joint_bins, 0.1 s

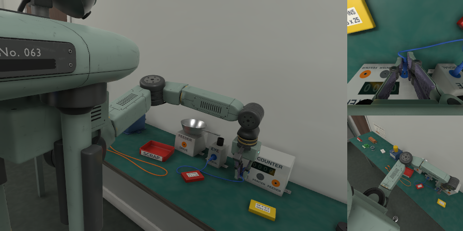R joints -1 109 91 100 85 84 96, 605 -406 52, 22 -6 -97, 27 96 0, 10. Torso joints 575. Base. Camera -141 -387 472, 89 33 -31, 38 -92 11

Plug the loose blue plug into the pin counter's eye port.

128 128 128 126 128 128 129 0 128 128 128 128
